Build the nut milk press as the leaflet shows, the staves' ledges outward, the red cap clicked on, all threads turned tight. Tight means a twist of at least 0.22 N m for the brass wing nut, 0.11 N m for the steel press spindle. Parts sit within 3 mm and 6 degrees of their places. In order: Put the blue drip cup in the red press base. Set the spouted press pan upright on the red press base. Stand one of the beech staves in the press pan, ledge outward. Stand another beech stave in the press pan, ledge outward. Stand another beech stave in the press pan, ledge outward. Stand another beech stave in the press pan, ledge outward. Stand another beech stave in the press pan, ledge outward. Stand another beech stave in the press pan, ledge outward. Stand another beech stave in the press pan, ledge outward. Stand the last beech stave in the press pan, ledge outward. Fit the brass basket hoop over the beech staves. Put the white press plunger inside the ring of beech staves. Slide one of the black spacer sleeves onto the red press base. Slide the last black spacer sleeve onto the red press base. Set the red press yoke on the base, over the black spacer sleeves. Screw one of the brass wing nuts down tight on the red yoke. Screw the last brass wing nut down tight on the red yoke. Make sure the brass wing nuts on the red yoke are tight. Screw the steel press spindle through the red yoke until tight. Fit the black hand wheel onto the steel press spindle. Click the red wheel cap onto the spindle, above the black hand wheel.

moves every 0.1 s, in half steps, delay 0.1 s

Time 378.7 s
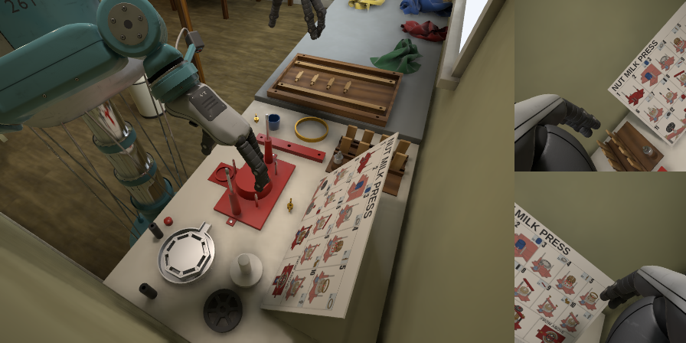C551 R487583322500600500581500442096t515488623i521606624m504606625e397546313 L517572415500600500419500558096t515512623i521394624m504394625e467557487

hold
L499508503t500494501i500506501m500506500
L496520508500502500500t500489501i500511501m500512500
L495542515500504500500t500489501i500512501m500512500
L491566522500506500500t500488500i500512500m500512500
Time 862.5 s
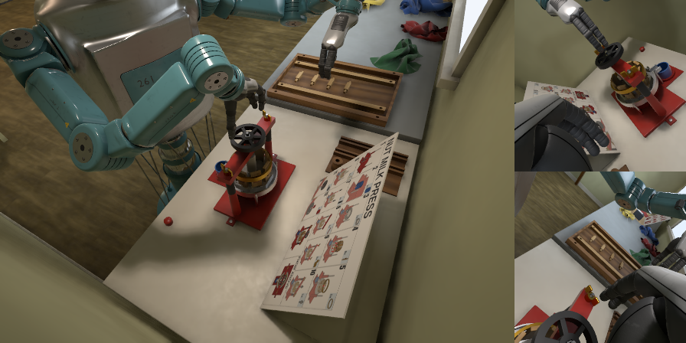C551 R487606376500600500549500587096t515488623i521605624m504606625e419594344 L544607428500600500544500590039t515480624i521426625m504426625e525594500

R487502462502532499500e458492459 L454500467
R481504447502546499500e440496452 L434500454
R475510432500562500500 L416500442
R473516421500572500500 L403500434
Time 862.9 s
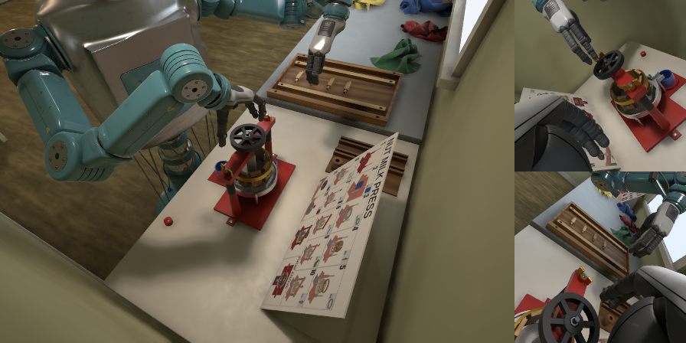C551 R484606367500600500570500571096t515488623i521605624m504606625e411593337 L533608420501600501544499590038t515480624i521427625m504427625e525596497

R471522415500576500500 L398500431
R471528412500576500500 L397498429
R471530412500576500500 L398498431
R469530413500576500500 L398500431
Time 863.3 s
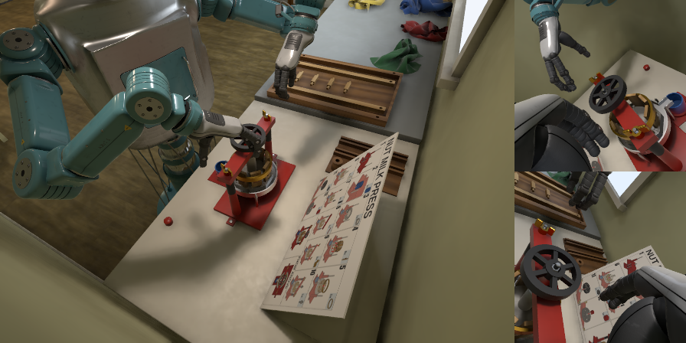C551 R478612349500600500597500523096t515488623i521605624m504606625e395597330 L511607406501600501544499590038t515480624i521427625m504427625e525600485

R471532415500576500500 L398500431
R471538415500576500500 L397500429498502501500
R471544412500578500500 L397500429
R471550412500578500500 L398500431e468510397
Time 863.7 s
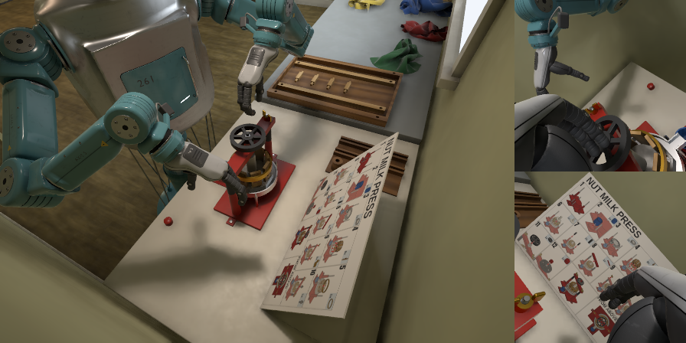C551 R472619331500600500594500467096t515488623i521605624m504606625e384601328 L489607391501600501545499589038t515480624i521427625m504427625e524602466

R471558415499576498500 L402508433
R470562418498574501500 L406518435
R474556427498566501500 L411534438
R481546440500554500500 L417554444
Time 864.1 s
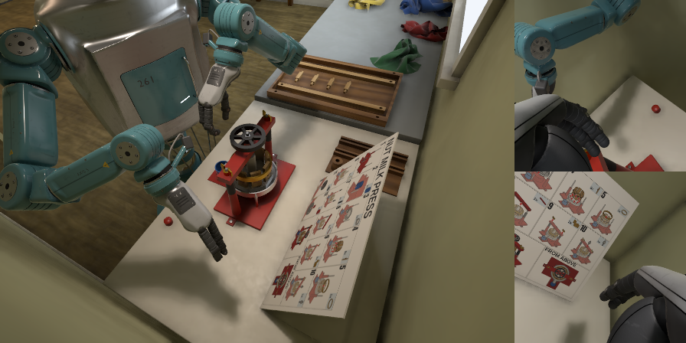C551 R465631312500600500562500422096t515488623i521605624m504606625e380606330 L468610376501600500545499589038t515480624i521427625m504427625e516604445

R487534458500538500500 L424574449
R491520474498524501500 L430586452
R496510488498512501500 L433594455
L434596454
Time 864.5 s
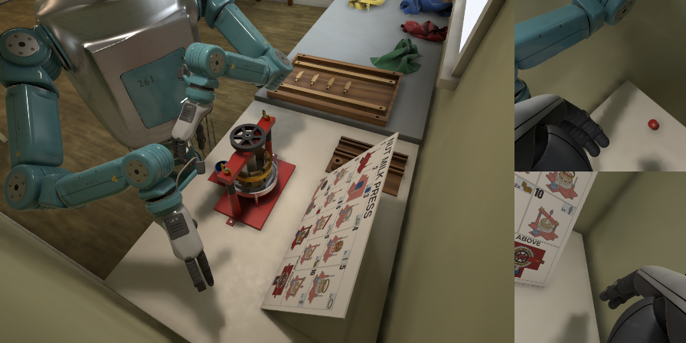C551 R463637304500600500541500409096t515488623i521605624m504606625e381609331 L452626365501600500545499589038t515480624i521427625m504427625e505610436

L434596454
L434596454
L433596455e444524481
L434594456e460500472
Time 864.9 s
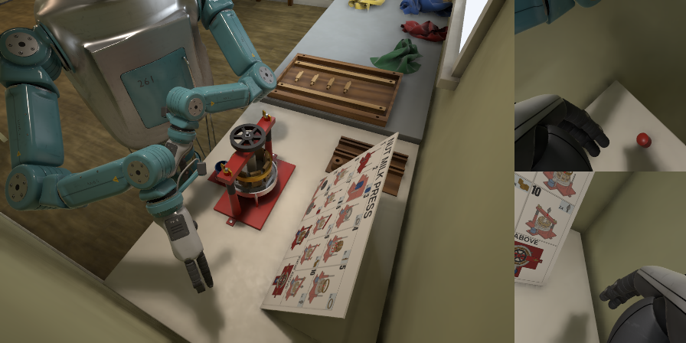C551 R463638304500600500540500408096t515488623i521605624m504606625e382609331 L437646355500600500545499589038t515480624i521427625m504427625e493618431

L442584461e471484467
L455570466498500501500e475480469
L468552476e482482476
L482532486e492484481
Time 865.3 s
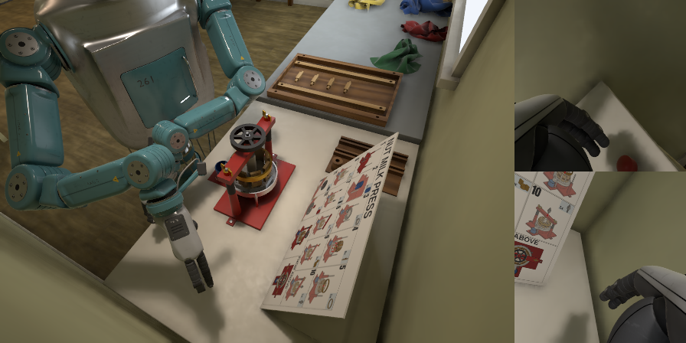C551 R463637304500600500540500408096t515488623i521605624m504606625e382609331 L425662348501600500546500589038t515480624i521427625m504427625e485616424

L493516493e497490490
R500500500
hold
hold
hold
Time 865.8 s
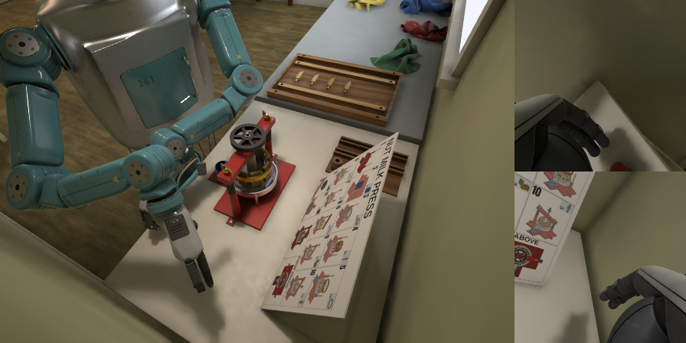C551 R463638304500600500540500408096t515488623i521605624m504606625e382609331 L424665346500600500545500589038t515480624i521427625m504427625e484614422

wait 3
L502504499
L502510499
L503518500
L503526500
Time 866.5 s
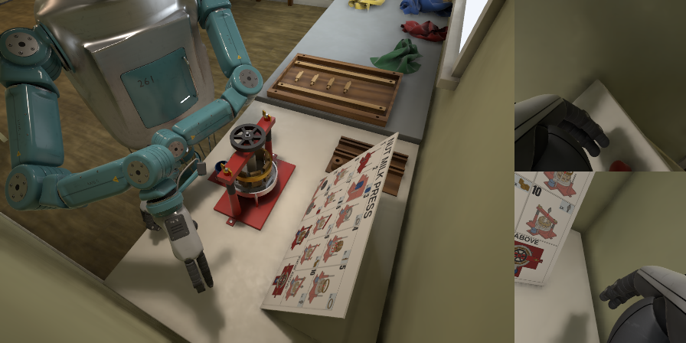C551 R463638304500600500540500408096t515488623i521605624m504606625e382609331 L424666346500600500545500589038t515480624i521427625m504427625e483614422

L503528500
L500524500
L500516500
L500510500
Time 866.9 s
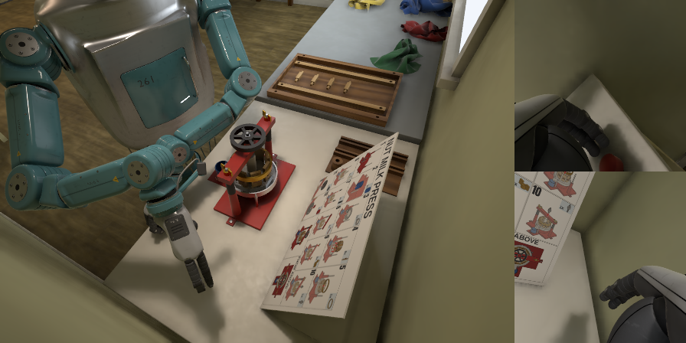C551 R463638304500600500540500408096t515488623i521605624m504606625e382609331 L424671346500600500545500589038t515480624i521427625m504427625e482616423

hold
Lt500499500
Lt500497500i500502500m500502500
Lt500491500i500507500m500508500
Lt500488500i500511500m500512500
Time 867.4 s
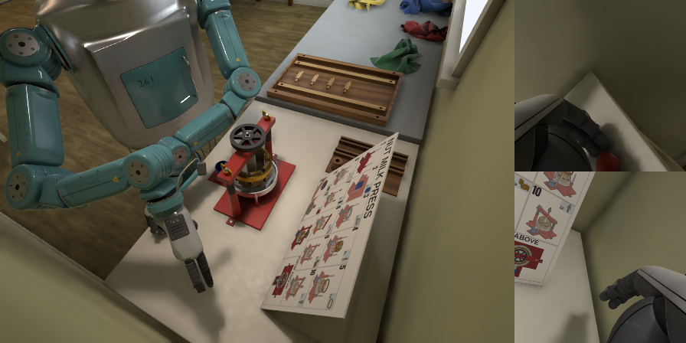C551 R463638304500600500540500408096t515488623i521605624m504606625e382609331 L424672346500600500545500589037t515480625i521428625m504428625e482616423

Lt500487500i500511500m500512500
Lt501492499i500507500m500505500
Lt501499499i500504500m499500500
Lt501494498i500501499m500502499
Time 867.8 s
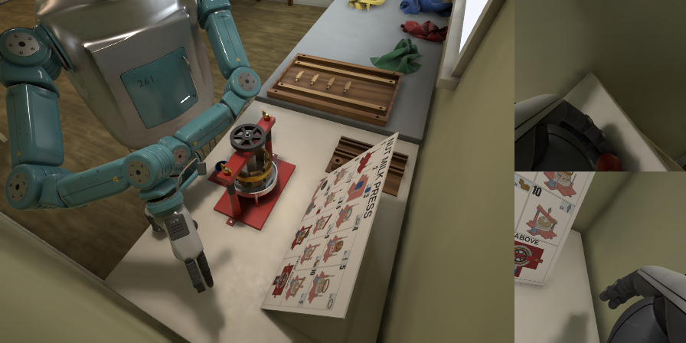C551 R463638304500600500540500408096t515488623i521605624m504606625e382609331 L424672346500600500545500589019t515472625i521438625m504438626e482616423

Lt501488497i499505498m500504498
Lt502482495i499508497m500506498
Lt501482495i499509497
Lt501484496
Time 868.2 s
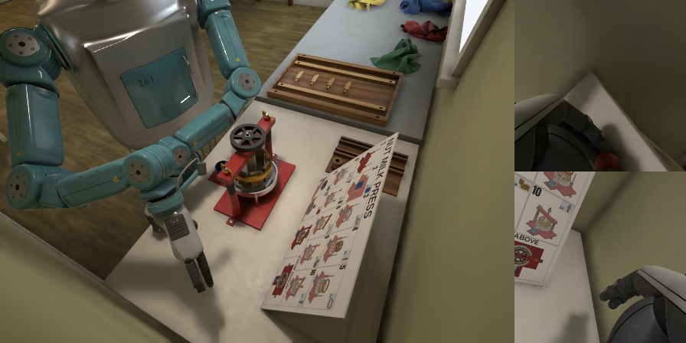C551 R463638304500600500540500408096t515488623i521605624m504606625e382609331 L424672346500600500545500589016t515469624i521438625m504439625e482616423

L500502500i500510497m501506498
hold
hold
hold
